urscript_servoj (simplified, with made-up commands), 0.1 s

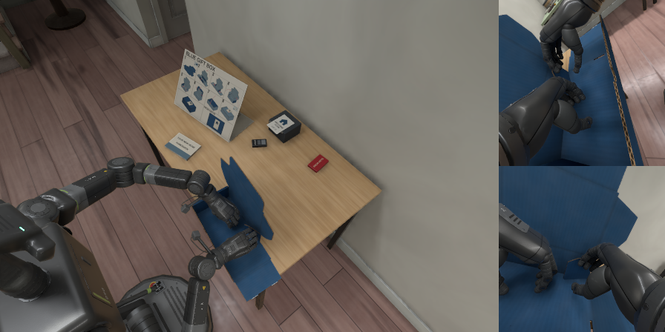R joints 18 16 -38 113 -24 -60 70, 520 -68 53, 54 26 -80, 84 -28 47, 38, tips 15 20 125, 21 73 125, 4 73 125, -12 75 122, -28 77 109. L joints 59 29 -66 88 74 -58 -28, 501 39 18, 6 0 -100, -26 97 -1, 40, tips 15 -19 124, 21 -74 125, 4 -74 125, -13 -74 122, -28 -76 110. Torso joints 264. Base. Camera 310 -396 1091, 33 45 -83, 79 -61 -1
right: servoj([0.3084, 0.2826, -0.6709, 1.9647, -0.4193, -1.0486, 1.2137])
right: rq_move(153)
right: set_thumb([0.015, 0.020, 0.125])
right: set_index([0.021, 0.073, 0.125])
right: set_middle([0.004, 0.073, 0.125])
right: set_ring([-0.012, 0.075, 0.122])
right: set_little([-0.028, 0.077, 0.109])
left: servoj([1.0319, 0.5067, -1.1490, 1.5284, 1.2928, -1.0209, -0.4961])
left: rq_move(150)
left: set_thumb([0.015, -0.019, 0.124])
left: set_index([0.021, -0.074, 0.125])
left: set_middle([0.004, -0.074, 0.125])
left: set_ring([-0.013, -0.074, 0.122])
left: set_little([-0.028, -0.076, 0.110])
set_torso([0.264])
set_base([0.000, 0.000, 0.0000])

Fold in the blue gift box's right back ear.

right: servoj([0.2368, 0.4360, -0.5987, 2.1581, -0.2411, -1.0777, 1.2057])
right: rq_move(150)
right: set_thumb([0.016, 0.020, 0.125])
right: set_index([0.021, 0.074, 0.125])
right: set_middle([0.004, 0.075, 0.125])
right: set_little([-0.027, 0.076, 0.109])
left: servoj([1.0000, 0.5097, -1.1496, 1.5099, 1.3025, -0.9842, -0.5363])
left: rq_move(188)
left: set_thumb([0.015, -0.025, 0.124])
left: set_index([0.020, -0.073, 0.125])
left: set_middle([0.004, -0.075, 0.125])
set_torso([0.263])
set_base([0.000, 0.000, -0.0003])
